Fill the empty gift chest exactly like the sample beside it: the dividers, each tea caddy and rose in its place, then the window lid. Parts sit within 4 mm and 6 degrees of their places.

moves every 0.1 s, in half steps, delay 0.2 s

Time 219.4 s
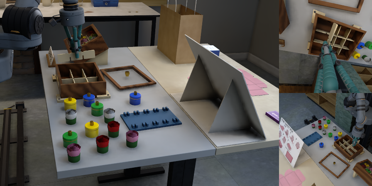C525 R437624607509600502598492479009e420513562

hold
R503508499
R506518500
R506522500
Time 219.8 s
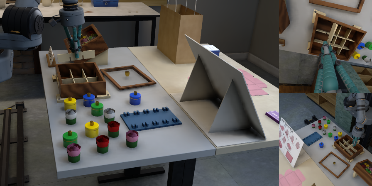C525 R437625607509600502597492479009e421513562

R506522500
R503520499
R500518500
R500518500
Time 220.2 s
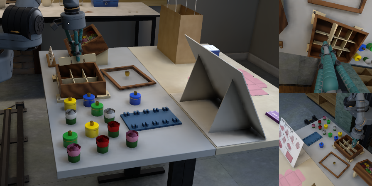C525 R438629607509600502597492479009e422516564

R500518500
R496514498
R494510498
R498508499498500504500
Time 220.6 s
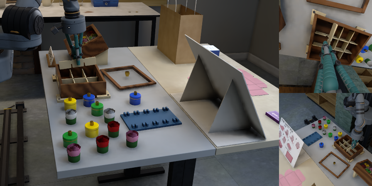C525 R438633607509600502597492479009e422518566

R502508501498500510500
R504508502497500512500
R504506502498500510500
R502506501498500506500
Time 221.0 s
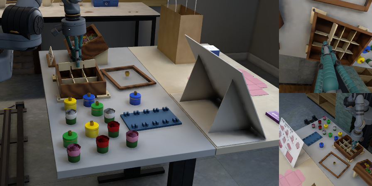C525 R438635607504600501598496479009e425519568

R504504502
hold
hold
R502508501
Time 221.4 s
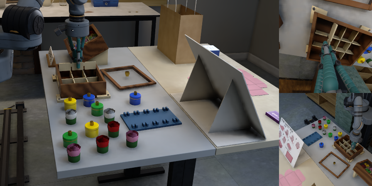C525 R438636607500600499598500479009e426520569

R500514500
R500518500
R500520500
R500520500501500503500
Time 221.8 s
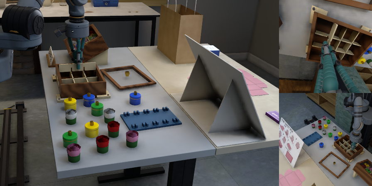C525 R438638607500600499598499479009e426522570

R500520500
R501522498
R501526498
R500526500
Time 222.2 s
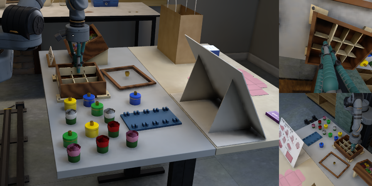C525 R438643607499600500598501479009e427524572

R500524500
R500518500
R500512500
R500506500
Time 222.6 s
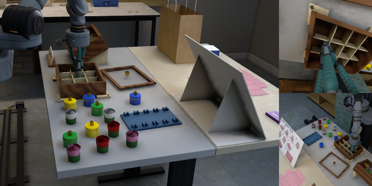C525 R438648607499600500598501479009e428528574

hold
hold
R500502500498500499511
hold
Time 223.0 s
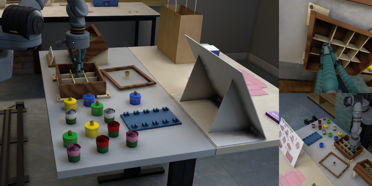C525 R438649607499600500598501479009e428528574

hold
hold
hold
hold
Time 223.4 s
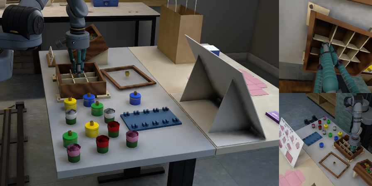C525 R438649607499600499598500479020e428528575

R500482500
R500462500
R499442497
R500434489500500500531
R505442463500502500500
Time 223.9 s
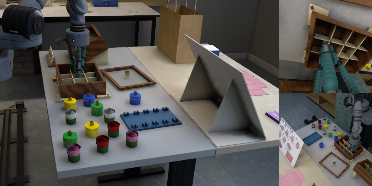C525 R438644607499600499598500479020e427523571

R506458435500504500500
R507478412500506500500
R509492402499508502500
R509498397497510501500
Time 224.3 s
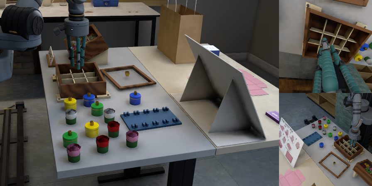C525 R439632597500600500597500477040e426514558

R509500397498508499500
R509502397498508499500
R509502397497510501500e500488428
R509500397499510502500e499488426
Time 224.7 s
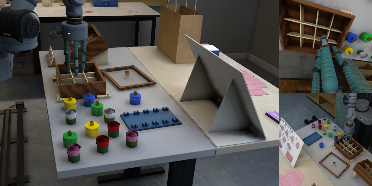C525 R440632574500600500596500471051e426509542

R509500395500508500500e498486428
R509500397498508499500e494492426
R509502397498510499500
R509502395498510499500
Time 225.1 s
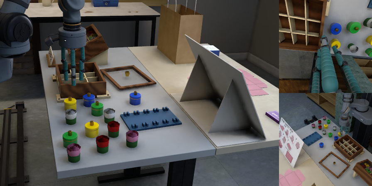C525 R442632551500600500594500465051e425507526

R511506398497508501500
R508514404497508501500
R507520412498508499500
R505522431498506499500
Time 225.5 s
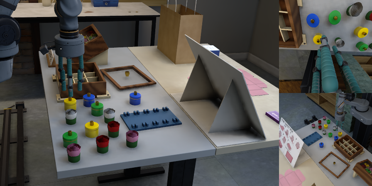C525 R444633529499600500591500458051e426506512

R503520456498504499500
R502512479
hold
hold
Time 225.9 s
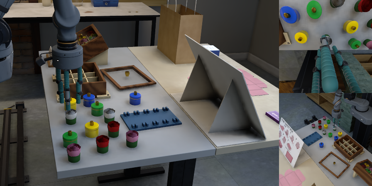C525 R444638516500600500589500455051e429508507

hold
hold
hold
R503500499
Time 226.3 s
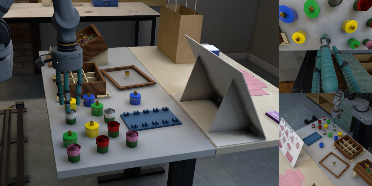C525 R444638515500600499589500455051e428508507

hold
hold
hold
R502502501
